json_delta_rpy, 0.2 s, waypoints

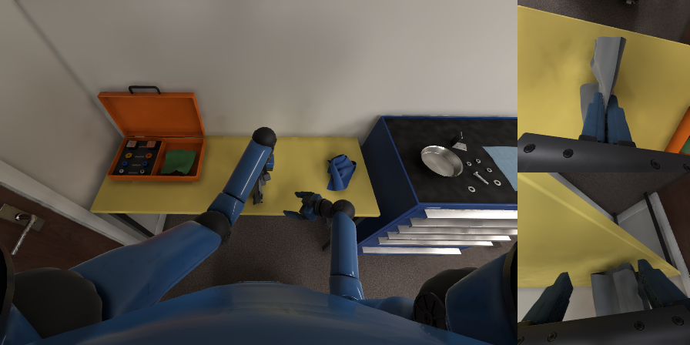R 471 -142 63, 41 63 -66, -84 54 0, 90. L 559 3 147, 0 9 -100, 1 100 9, 7. Base. Head 0 57. Camera 100 0 887, 54 0 -84, 0 -100 0

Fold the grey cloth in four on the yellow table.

{"right": {"position": {"x": 0.0, "y": 0.1, "z": 0.2}}, "left": {"position": {"x": 0.1, "y": 0.2, "z": 0.1}, "grip": 0.08}, "base": {"forward": 0.1, "left": 0.0, "turn_left": 0.0}}
